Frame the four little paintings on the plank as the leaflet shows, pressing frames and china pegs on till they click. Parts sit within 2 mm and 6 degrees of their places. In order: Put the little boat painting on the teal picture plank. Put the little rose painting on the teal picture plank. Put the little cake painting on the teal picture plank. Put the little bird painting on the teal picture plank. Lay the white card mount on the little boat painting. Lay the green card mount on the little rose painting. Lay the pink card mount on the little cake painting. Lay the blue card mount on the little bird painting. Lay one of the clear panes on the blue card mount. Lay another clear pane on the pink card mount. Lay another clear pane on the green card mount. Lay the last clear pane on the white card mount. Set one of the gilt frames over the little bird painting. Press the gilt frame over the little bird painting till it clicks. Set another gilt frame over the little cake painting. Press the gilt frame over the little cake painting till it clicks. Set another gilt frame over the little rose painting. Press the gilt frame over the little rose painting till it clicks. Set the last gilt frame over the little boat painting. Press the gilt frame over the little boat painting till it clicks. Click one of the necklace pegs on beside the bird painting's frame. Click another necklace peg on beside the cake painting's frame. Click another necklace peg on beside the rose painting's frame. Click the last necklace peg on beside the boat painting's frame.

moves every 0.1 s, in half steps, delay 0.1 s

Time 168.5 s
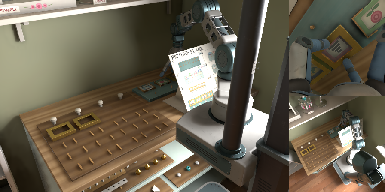C529 R547649593501600500441500580050t500465658i623500639m500535657r376500638e568551533

R500514500
R500518500
R500524500m500501501
R500528500t500501500m500502501
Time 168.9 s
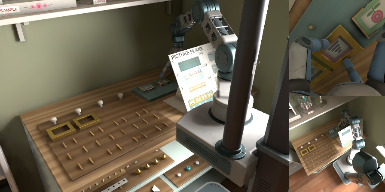C529 R546650593500600500441500580050t500465657i623500639m500534657r376500638e568552533

R500528500m500503502
R501524498t500503501m500504502
R501504498m500505503
R500482500t500504501m500506503
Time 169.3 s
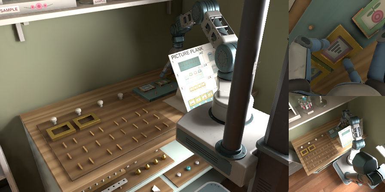C529 R546650593500600500441500580050t500465657i623500639m500534657r376500638e568552533

R500480500t500499500m500501500
R500486500m500498498
Rm500497498
hold
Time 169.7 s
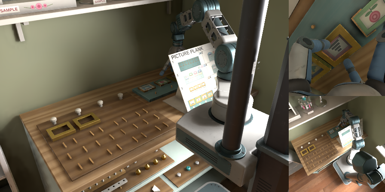C529 R547647593500600500441500580051t500465658i623500639m500536658r376500638e568550532

R499498497t500494500m500505500
R493492492t500483499m500517500e503498493
R483488485t500482499m500519500
R466490468t500488500
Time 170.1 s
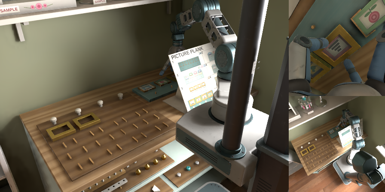C529 R546646593501600500441500580064t500458658i623500639m500541657r376500638e568550532

R447492450t500495500
R431496436
R426498429
R422500427
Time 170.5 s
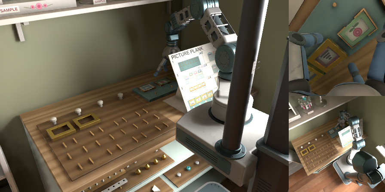C529 R536645583501600500441500580089t500446657i623500639m500554657r376500638e564545526

R419498423499500502500
R419498423
R421500424
R422500427e461496470
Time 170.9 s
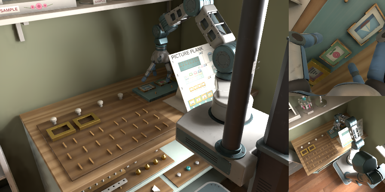C529 R519645567500600500441500581090t500446657i623500639m500554657r376500638e556541519

R422500427e461498470
R422500427e459498469
R421500424
R421500424
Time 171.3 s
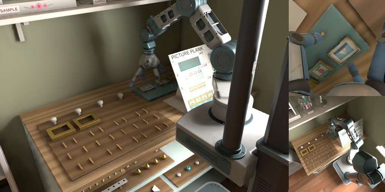C529 R502645551500600500441500581090t500446657i623500639m500554657r376500638e547539512

R421500424500498500500
R420500426
R420500426
R422500427
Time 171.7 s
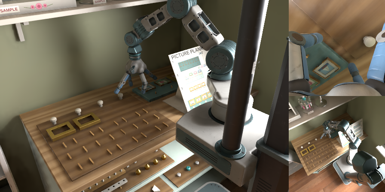C529 R483645533500600500440500580090t500446657i623500639m500554657r376500638e534540503

R423500425
R421500424
R421500424
R420500426e447524468
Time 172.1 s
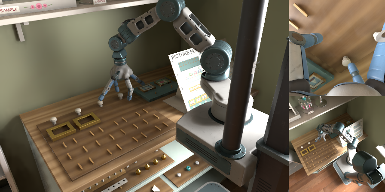C529 R466645517500600500440500580090t500446657i623500639m500554657r376500638e522542495

R422500427
R422500427
R421500424
R420502426
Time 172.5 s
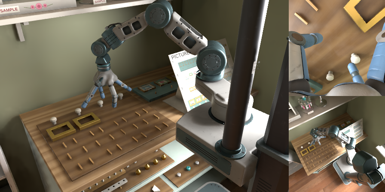C529 R451645503500600500440500580090t500446657i624500639m500554657r376500638e513545490

R424504428
R430510433
R441514443
R464520465
